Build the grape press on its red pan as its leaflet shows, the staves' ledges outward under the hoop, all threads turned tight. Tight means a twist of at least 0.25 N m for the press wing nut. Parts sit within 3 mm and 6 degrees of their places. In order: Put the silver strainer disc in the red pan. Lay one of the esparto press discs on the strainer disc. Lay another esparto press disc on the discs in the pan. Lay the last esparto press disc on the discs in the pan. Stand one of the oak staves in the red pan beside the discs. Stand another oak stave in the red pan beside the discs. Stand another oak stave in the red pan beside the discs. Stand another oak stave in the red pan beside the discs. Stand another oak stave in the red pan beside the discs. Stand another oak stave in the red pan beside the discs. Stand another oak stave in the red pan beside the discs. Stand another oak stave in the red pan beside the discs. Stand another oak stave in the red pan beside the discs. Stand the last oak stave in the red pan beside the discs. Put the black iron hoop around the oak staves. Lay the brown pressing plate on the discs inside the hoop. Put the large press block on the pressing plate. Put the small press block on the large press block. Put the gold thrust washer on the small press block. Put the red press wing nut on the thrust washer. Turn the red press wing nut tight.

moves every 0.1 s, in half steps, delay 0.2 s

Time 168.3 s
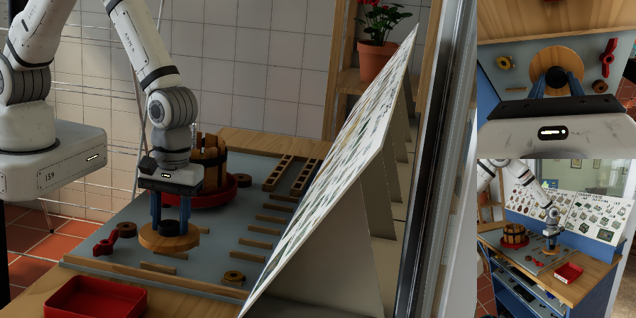C520 R474638520500600500404500529044e427515564

R505418604
R506422608
R506424608
R507426610502500499500
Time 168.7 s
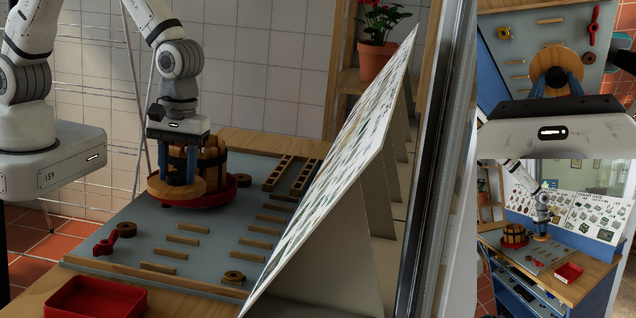C520 R476620539500600499404500529044e418503580

R507426610
R506428611
R507430612
R508438617
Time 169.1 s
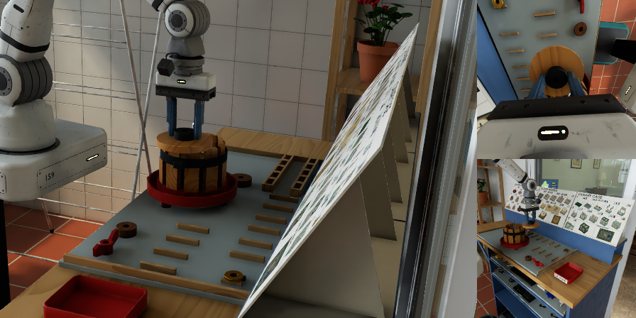C520 R477603565500600499404501529044e405495597

R509450616
R507476602
R505502584
R503530558503500500500
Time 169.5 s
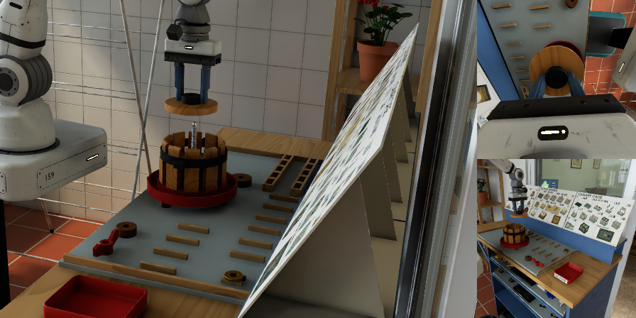C520 R479593587500600499404501529044e397493605

R504548535
R504546515
R501532504
R500514500
